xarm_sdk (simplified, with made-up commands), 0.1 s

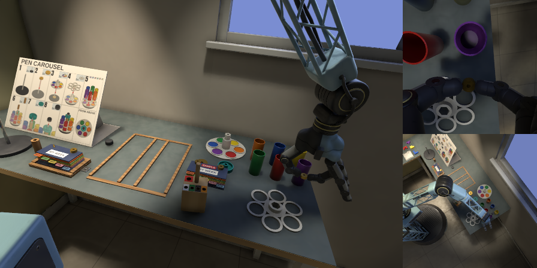R 550 -589 876, 10 -7 -99, -43 -90 2, 17, tips 0 -23 158, 30 112 167, 0 17 160, -30 113 167. Camera 55 -239 1268, 88 -4 -48, 1 -100 9
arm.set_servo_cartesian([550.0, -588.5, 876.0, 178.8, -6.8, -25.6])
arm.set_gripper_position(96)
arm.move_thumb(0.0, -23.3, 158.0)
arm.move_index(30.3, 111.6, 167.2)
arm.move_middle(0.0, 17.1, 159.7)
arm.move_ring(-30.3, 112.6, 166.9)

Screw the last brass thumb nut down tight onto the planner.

arm.set_servo_cartesian([552.4, -566.0, 912.6, 178.9, -6.0, -19.7])
arm.set_gripper_position(13)
arm.move_thumb(0.0, -22.2, 157.4)
arm.move_index(30.3, 110.7, 167.6)
arm.move_middle(0.0, 15.0, 159.0)
arm.move_ring(-30.3, 112.0, 167.1)
